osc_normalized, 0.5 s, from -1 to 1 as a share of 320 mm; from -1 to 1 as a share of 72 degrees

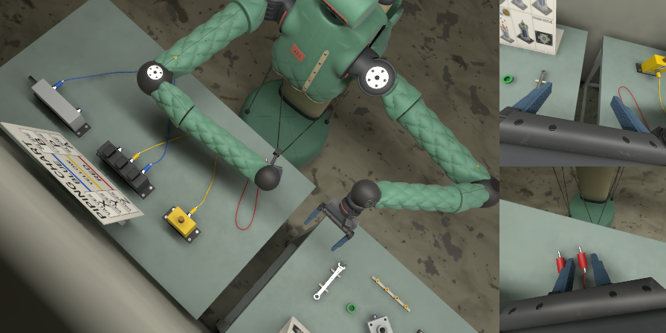R 524 129 16, -43 -21 -88, -44 90 0, 31. L 651 428 208, 71 -7 -71, -9 -100 0, 110. Camera 1049 240 1634, -28 -9 -95, -63 77 11

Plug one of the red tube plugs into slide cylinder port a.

[0.002, 0.001, 0.001, 0.000, 0.000, 0.000, 1.00, 0.000, 0.000, 0.000, 0.000, 0.000, 0.000, -1.00]
